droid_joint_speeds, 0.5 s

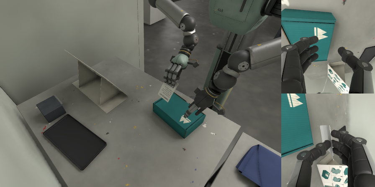R joints 89 15 -101 105 -54 -50 158, 613 72 1041, 72 26 -64, 66 3 75, 0, tips 0 -2 142, 23 15 147, 0 11 145, -23 16 147. L joints 103 44 -124 91 -45 10 -36, 631 234 972, 22 -27 -94, 97 10 20, 45, tips 0 32 145, 23 -30 147, 0 -30 146, -23 -31 147. Torso joints 815. Base. Camera 1092 489 1583, -40 -58 -71, -81 59 -3

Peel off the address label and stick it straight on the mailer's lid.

[-0.20, -0.25, -0.41, -0.22, 0.87, -0.48, -0.52, 1.00, 0.000, 0.000, 0.000, 0.000, 0.000, 0.000, 0.000, 0.000, 0.000, 0.000, 0.000, 0.000, -0.03, -0.01, -0.01, -0.01, 0.02, -0.02, -0.01, 0.65, 0.000, 0.000, 0.000, 0.000, 0.000, 0.000, 0.000, 0.000, 0.000, 0.000, 0.000, 0.000, -0.002, 0.000, 0.000, 0.000]
